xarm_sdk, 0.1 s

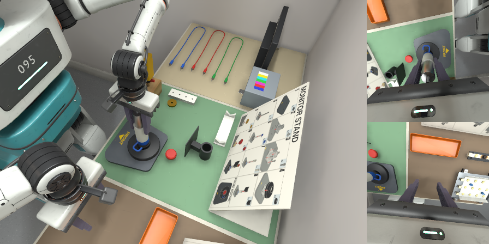R 380 -200 178, 0 0 -100, -8 -100 0, 62. L 362 80 144, 0 0 -100, -100 9 0, 39. Base. Camera 607 -271 770, -16 55 -82, 94 33 4
right.set_servo_cartesian([379.9, -199.8, 177.8, -180.0, -0.3, -4.4])
right.set_gripper_position(410)
left.set_servo_cartesian([362.4, 80.1, 144.3, -180.0, 0.0, -95.3])
left.set_gripper_position(261)
base.move(0.0, 0.0, 0.0)

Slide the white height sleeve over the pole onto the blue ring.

right.set_servo_cartesian([380.1, -199.6, 178.0, -180.0, -0.3, -4.4])
left.set_servo_cartesian([362.7, 80.2, 143.6, -180.0, -0.1, -95.2])
left.set_gripper_position(361)
